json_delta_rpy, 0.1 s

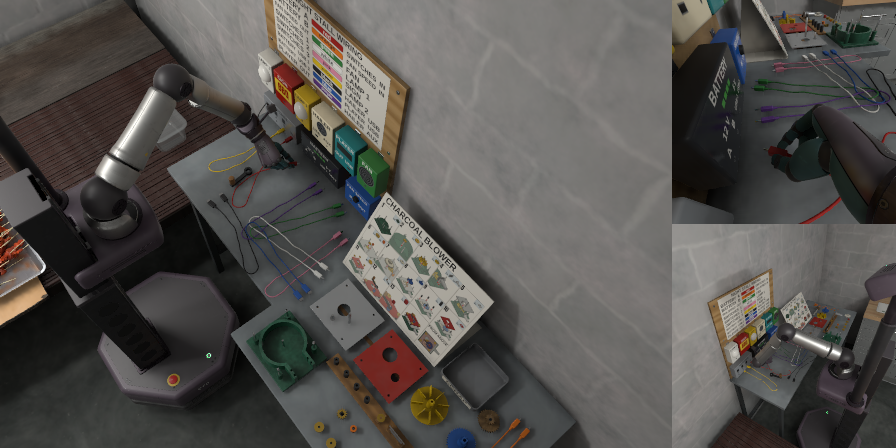R 630 -11 42, 55 -27 -79, -44 -90 0, 0, tips 17 37 124, 16 59 125, 7 45 63, -10 42 56, -22 41 51. Base. Camera 27 -1000 1634, 32 39 -87, 79 -61 1

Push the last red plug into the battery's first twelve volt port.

{"arm": {"position": {"x": 2.4, "y": -0.5, "z": 1.4}, "rotation": {"roll": 0.0, "pitch": 0.0, "yaw": 3.5}}}
